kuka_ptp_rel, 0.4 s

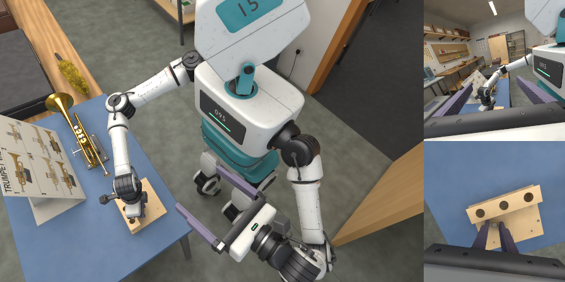R joints 73 19 -88 82 -105 84 -82, 483 -61 26, 0 0 -100, -55 -84 0, 27. L joints 31 45 13 120 -53 81 -30, 358 157 450, 10 -99 -13, -99 -9 -6, 128. Torso joints 381. Base. Camera 508 326 995, -40 -39 -83, -74 67 4

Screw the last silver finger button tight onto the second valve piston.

R: GRIP(0.3)
